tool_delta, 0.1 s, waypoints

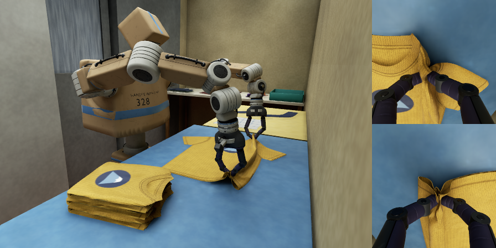R 154 323 638, 18 98 10, -81 9 57, 1, tips 0 -1 144, 0 16 145. L 342 323 1010, 3 98 -21, 95 -9 -31, 0, tips 0 -3 143, 0 -19 144. Base. Camera 1169, 1 26 97, 100 -2 0

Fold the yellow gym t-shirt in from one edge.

R495494468508504495499t500525481i500459474 L494506468497503502500t500476483i500538478
